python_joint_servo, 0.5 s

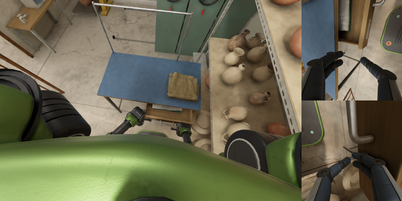R joints 2 -15 61 -1 -58 -2, 276 -226 695, 46 0 -89, 89 1 46, 3, tips 0 -11 145, 12 9 146, -12 9 146. L joints -34 -27 106 6 -88 33, 290 113 882, 50 0 -87, -87 0 -50, 41, tips 0 30 146, 12 -29 147, -12 -29 147. Torso joints 821. Base. Camera 84 9 1800, 35 6 -93, 16 -99 0
right.servo_j([0.037, -0.267, 1.066, -0.011, -1.018, -0.037])
right.gripper.move(0.003)
right.move_thumb(0.000, -0.011, 0.145)
right.move_index(0.012, 0.009, 0.146)
right.move_middle(-0.012, 0.009, 0.146)
left.servo_j([-0.591, -0.468, 1.853, 0.099, -1.533, 0.580])
left.gripper.move(0.041)
left.move_thumb(0.000, 0.030, 0.146)
left.move_index(0.012, -0.029, 0.147)
left.move_middle(-0.012, -0.029, 0.147)
torso.move(0.821)
base.move(0.000, 0.000, 0.000)

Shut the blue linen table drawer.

right.servo_j([0.037, -0.159, 0.956, -0.004, -0.951, -0.037])
right.gripper.move(0.009)
right.move_thumb(0.000, -0.011, 0.146)
right.move_index(0.012, 0.014, 0.147)
right.move_middle(-0.012, 0.016, 0.148)
left.servo_j([-0.590, -0.467, 1.852, 0.099, -1.534, 0.580])
left.move_index(0.012, -0.028, 0.146)
left.move_middle(-0.012, -0.028, 0.147)
